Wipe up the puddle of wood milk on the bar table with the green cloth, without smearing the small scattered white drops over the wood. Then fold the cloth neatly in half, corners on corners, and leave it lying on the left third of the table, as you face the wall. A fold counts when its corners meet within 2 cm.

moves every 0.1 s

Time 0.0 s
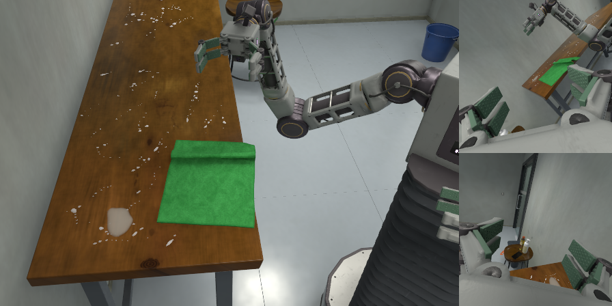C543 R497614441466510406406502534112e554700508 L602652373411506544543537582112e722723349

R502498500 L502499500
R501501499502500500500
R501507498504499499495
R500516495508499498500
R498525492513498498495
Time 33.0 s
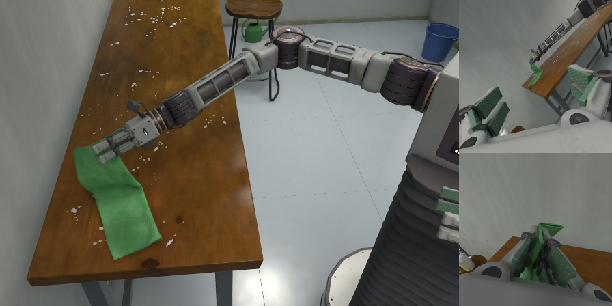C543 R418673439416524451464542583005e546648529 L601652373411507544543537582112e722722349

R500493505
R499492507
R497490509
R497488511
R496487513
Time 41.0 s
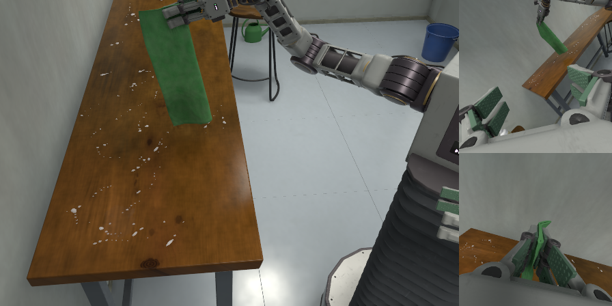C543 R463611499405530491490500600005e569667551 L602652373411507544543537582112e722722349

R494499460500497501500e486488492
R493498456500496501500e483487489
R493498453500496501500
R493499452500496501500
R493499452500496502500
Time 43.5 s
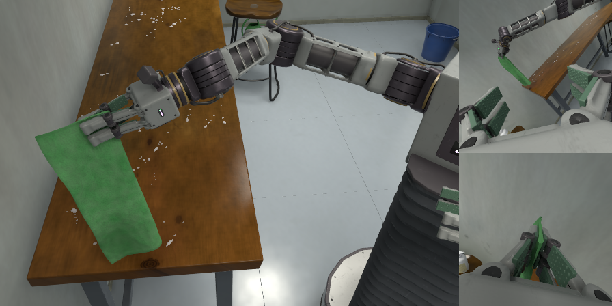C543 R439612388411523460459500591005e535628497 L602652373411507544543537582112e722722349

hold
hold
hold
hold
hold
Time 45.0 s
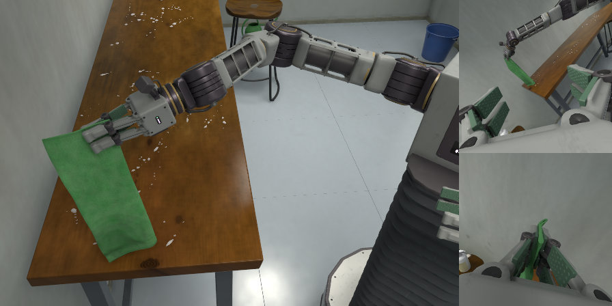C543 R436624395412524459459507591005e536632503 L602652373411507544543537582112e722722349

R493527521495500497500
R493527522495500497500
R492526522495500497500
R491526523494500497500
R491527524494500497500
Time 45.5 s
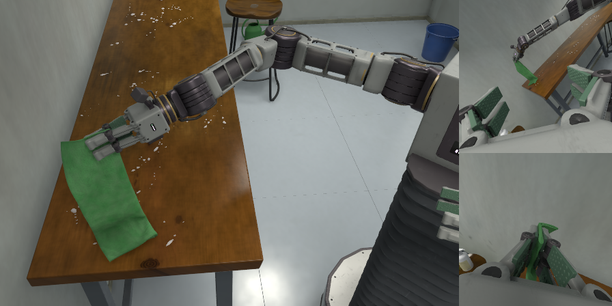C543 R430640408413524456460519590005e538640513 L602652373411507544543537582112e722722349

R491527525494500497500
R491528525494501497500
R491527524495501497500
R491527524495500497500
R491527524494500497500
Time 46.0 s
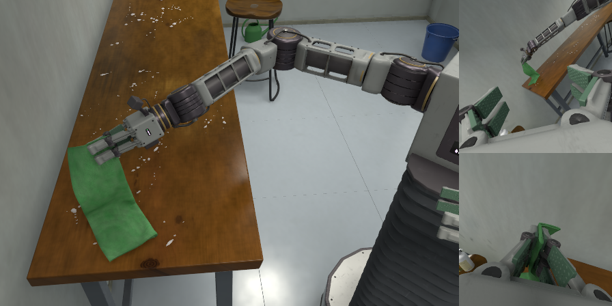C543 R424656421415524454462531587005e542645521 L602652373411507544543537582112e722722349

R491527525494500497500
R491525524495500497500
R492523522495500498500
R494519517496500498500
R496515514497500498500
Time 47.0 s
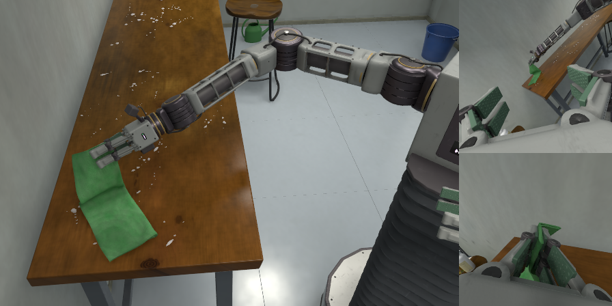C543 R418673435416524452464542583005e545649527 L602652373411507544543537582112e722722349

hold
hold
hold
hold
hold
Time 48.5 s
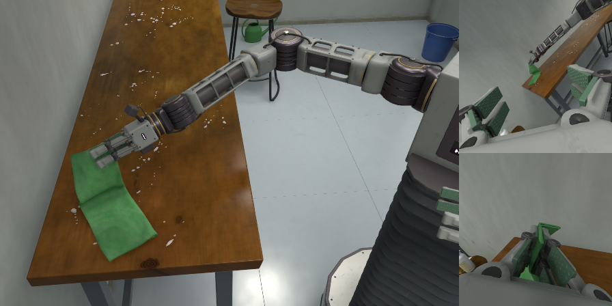C543 R418673435416524452464542583005e544648527 L602652373411507544543537582112e722722349

R500496503
R500494505
R499493508
R498491510
R496490512
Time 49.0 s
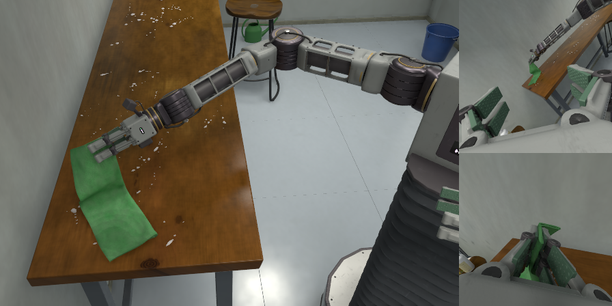C543 R417670438416524452464542583005e545648528 L602652373411507544543537582112e722722349

R495488514
R495488515
R495488515
R495487515
R495487516
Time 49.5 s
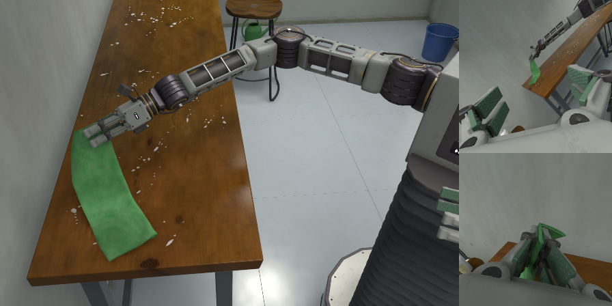C543 R413665447416524452464542583005e546648529 L601652373411507544543537582112e722722349

R495489516
R494489516
R495489516
R495489516
R494489516
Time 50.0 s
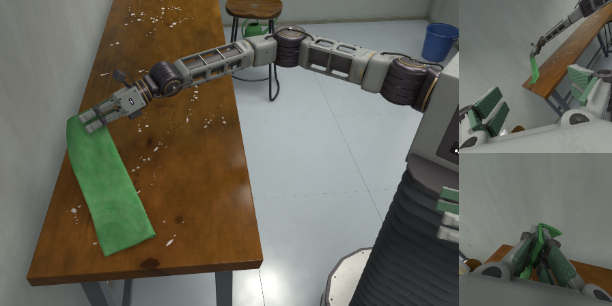C543 R409660455416524452464542583005e547648531 L601652373411507544543537582112e722722349

R494489516
R495489516
R495490517
R495489517
R496488516
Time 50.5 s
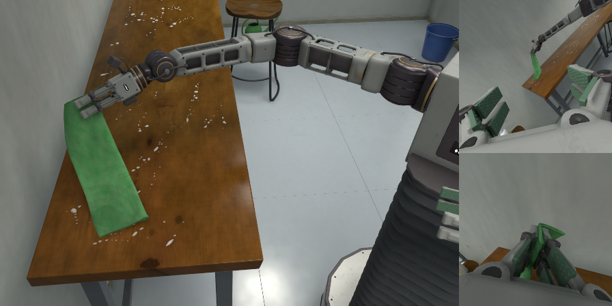C543 R405655465416524452464542583005e547647531 L601652373411507544543537582112e722722349

R496486515501500501500
R498481514502500501500
R500476512504500501500
R502471511506500502500
R504466510506500503500
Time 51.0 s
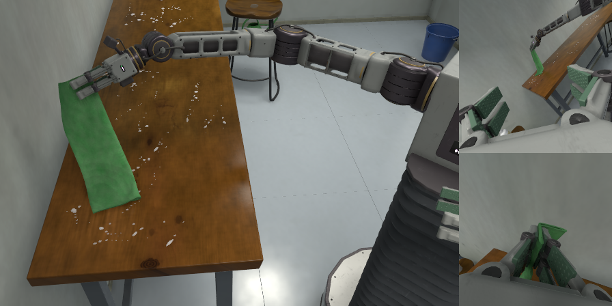C543 R403644472415525453463535586005e547646530 L601652373411507544543537582112e722722349

R506462508508500504500
R508459507509499504500
R510458507509499504500
R513460508509501504500
R517465510509502503500
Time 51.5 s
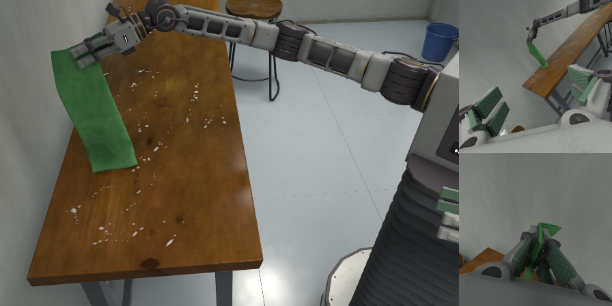C543 R408623476413527458461517591005e547644531 L601652373411507544543537582112e722722349

R521471513507502502500
R526477515505503502500
R530482516505504502500e510511514 Le497500499
R534487518504505501500
R543490522504507500500
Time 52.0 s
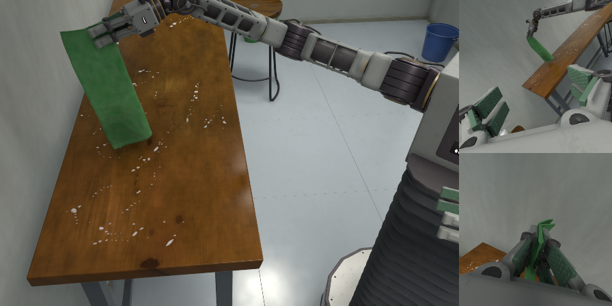C543 R421615484410529466467508594005e552648537 L601652373411507544543537582112e722722349

R549491525503508500500
R544493523502507500500
R540495521502507499500
R539496521502507499500e516517512
R539496520502506500500
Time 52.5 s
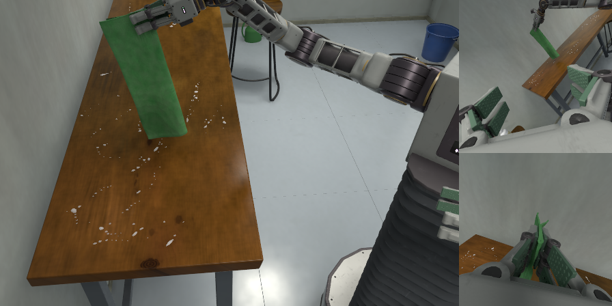C543 R445612497406529481481504598005e563659548 L602652373411507544543537582112e722722349

R538495519502506500500
R536495519502506499500
R533495517502505499500
R527496514502504499500e508508504
R521497510502503499500
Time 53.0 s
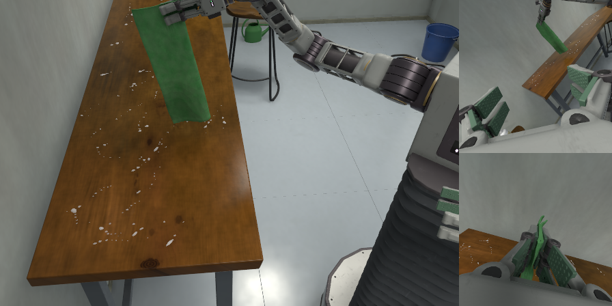C543 R462611506405530491491501600005e572666552 L602652373411507544543537582112e722722349

R515498507501502500500
R510497505500502500500
R506497502
hold
hold
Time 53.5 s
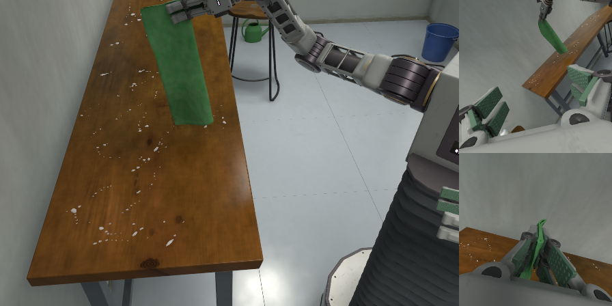C543 R465611508405531493493501600005e573667553 L601652373411507544543537582112e722722349

hold
R502498501
hold
hold
hold
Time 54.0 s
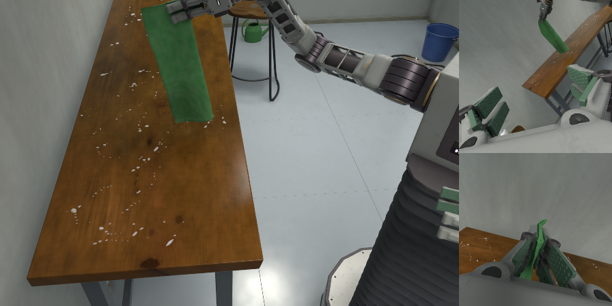C543 R465611508405531493493500600005e573667553 L602652373411507544543537582112e722722349

hold
hold
hold
hold
hold
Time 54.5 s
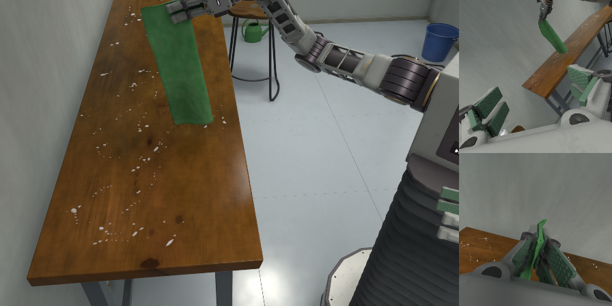C543 R465611508405531493493500600005e573667553 L601652373411507544543537582112e722722349

hold
hold
hold
hold
hold
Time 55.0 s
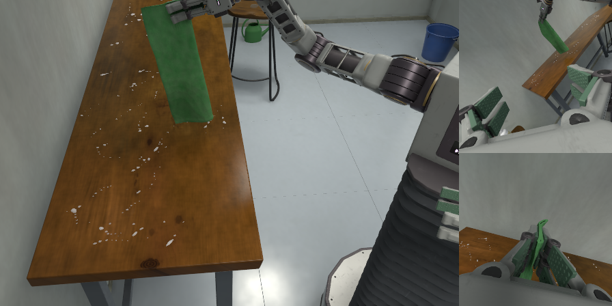C543 R465611508405531493493500600005e573667553 L601652373411507544543537582112e722722349

hold
hold
hold
hold
hold
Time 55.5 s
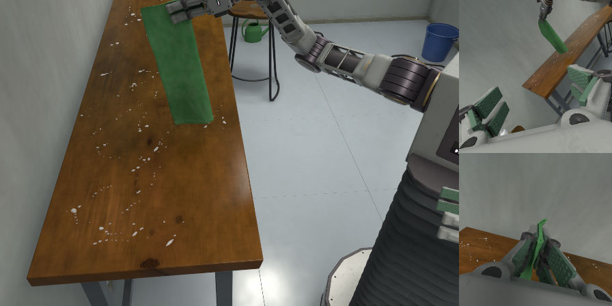C543 R465611508405531493493500600005e573667553 L601652373411507544543537582112e722722349

hold
hold
hold
hold
hold
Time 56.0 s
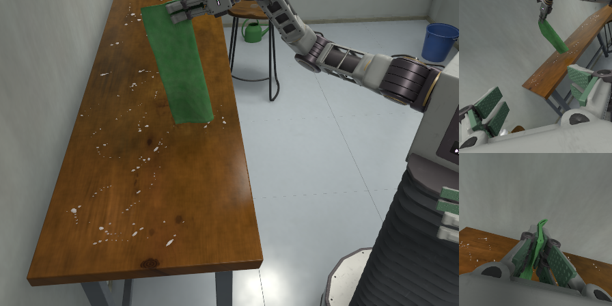C543 R465611508405531493493500600005e573667553 L601652373411507544543537582112e722722349

hold
hold
hold
R502501499501500500500
R502505498
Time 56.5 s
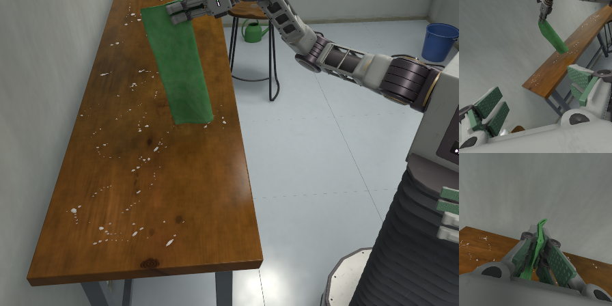C543 R465612507405531493493500600005e574667553 L602652373411507544543537582112e722722349

R502510497502500500500
R503514496503500500500
R503519493503500501500
R503523489503500501500e509508503
R504523484504500500500e505506501
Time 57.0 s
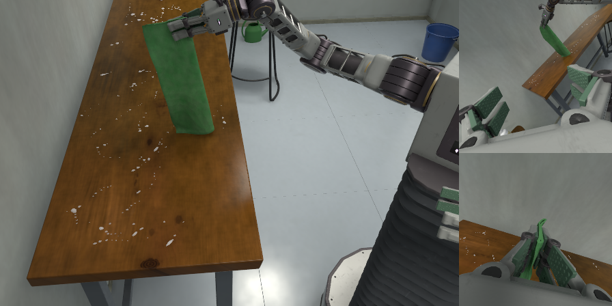C543 R466622503405531495493494600005e578670555 L602652373411507544543537582112e722722349

R505522478504500499500
R505520472504500499500
R506519468505499499500
R507517465505499499500
R507516463505500499500e485490494
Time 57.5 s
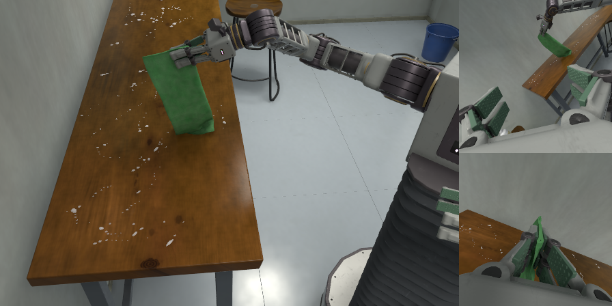C543 R468634486406533497492485599005e577667555 L602652373411507544543537582112e722722349

R506516462505500499500e482489492
R506517462505499499500e482487491
R507517463505499499500e482486490
R507518465505500499500e481486489
R507519466505499499500e481486487
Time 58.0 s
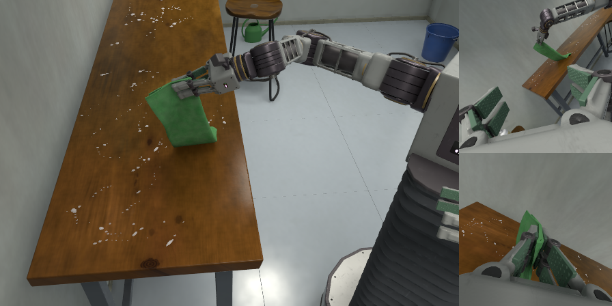C543 R470645466406535500491476597005e567660550 L602652373411507544543537582112e722722349

R507522466505499499500e481487487
R508524468505499500500e482487486
R508527469506499500500e482489485
R507526471506499500500
R508528472507499499500
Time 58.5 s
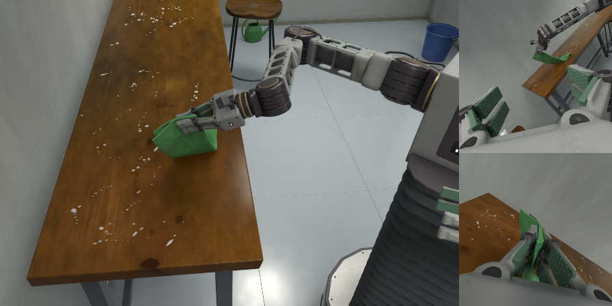C543 R473660448406535502490466593005e558654543 L601652373411507544543537582112e722722349

R508527473507498500500
R508526473507498501500
R509527474508498501500
R508525476509498500500
R507520482508498500500
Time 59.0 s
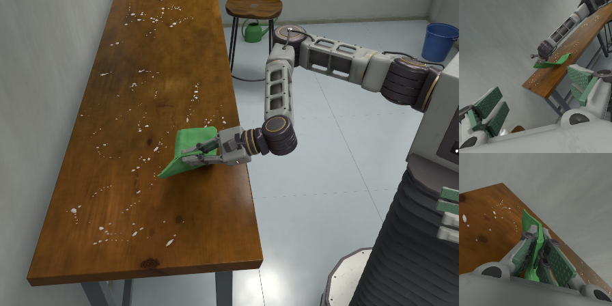C543 R476676434406534505487452587005e548649531 L601652373411507544543537582112e722722349

R506514487505499501500
R506512488504499501500
R506512488505499500500e490490482 Le499500499
R506516485508498501500e488484476
R507520481511497502500e485481467
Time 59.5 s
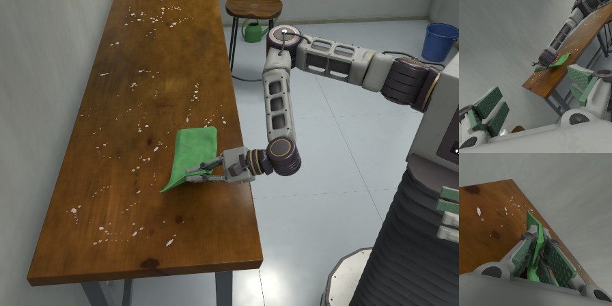C543 R478684426405532506486442580005e542645522 L602652373411507544543537582112e722722349

R509522479514497501500e485482466
R510520481515496501500e487488466
R511517484516495501500e490491470 Le498501503
R511514486516494501500
R511514487517494501500
